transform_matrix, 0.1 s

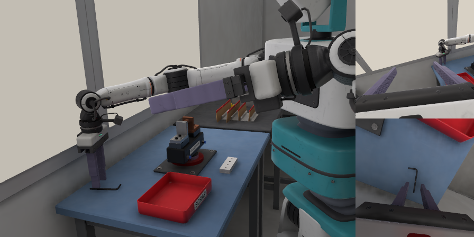R 607 -326 894, -1 0 -100, 40 92 0, 40. L 452 155 1236, 76 -60 -25, -63 -76 -12, 128. Base. Camera 579 669 1355, -23 -93 -27, -97 25 -6
right matrix: -0.916 0.402 -0.006 0.607 0.402 0.916 -0.001 -0.326 0.005 -0.004 -1.000 0.894; gripper: 0.040
left matrix: 0.119 -0.633 0.765 0.452 -0.246 -0.765 -0.595 0.155 0.962 -0.118 -0.247 1.236; gripper: 0.128
base: 0.000 0.000 0.000

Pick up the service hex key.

right matrix: -0.916 0.402 -0.006 0.607 0.402 0.916 -0.001 -0.325 0.005 -0.004 -1.000 0.880
